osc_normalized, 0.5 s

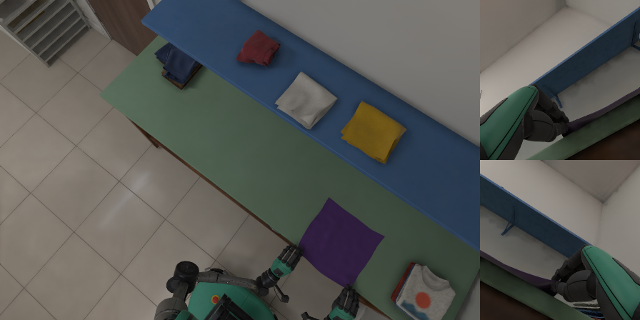R 539 -225 22, 98 15 -11, 11 2 99, 0, tips 15 40 125, 21 52 126, 4 47 126, -12 47 122, -28 48 110. L 540 1 21, 99 -9 -12, -12 1 -99, 0, tips 13 -39 125, 21 -48 125, 4 -48 126, -13 -47 121, -28 -49 109. Base. Camera 437 227 1219, 21 17 -96, 60 -80 0

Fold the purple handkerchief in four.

[0.004, 0.000, 0.125, -0.005, 0.070, 0.000, 1.00, 0.000, 0.000, 0.006, 0.005, 0.007, 0.005, 0.000, 0.000, 0.000, 0.000, 0.000, 0.000, 0.000, 0.000, 0.000, 0.004, 0.000, 0.129, 0.002, 0.053, -0.012, 1.00, 0.000, 0.000, 0.000, 0.000, 0.000, 0.000, 0.000, 0.000, 0.000, 0.000, 0.000, 0.000, 0.000, 0.000, 0.000, 0.000, 0.000, 0.000]
